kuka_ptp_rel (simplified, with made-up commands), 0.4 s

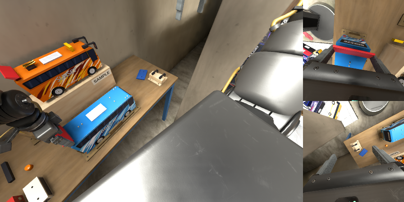R joints -13 145 18 96 -79 52 117, 425 -469 474, 0 0 -100, 0 100 0, 110. L joints 110 23 -110 123 -70 9 113, 433 154 189, 0 0 -100, 97 24 0, 107. Torso joints 726. Base. Camera 107 -43 630, 45 -34 -83, -61 -79 0

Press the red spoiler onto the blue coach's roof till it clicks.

L: PTP_REL {A1 -0.32, A2 -0.16, A3 -0.09, A4 -0.20, A5 0.05, A6 -0.30, A7 -0.05}
L: GRIP(96.8)
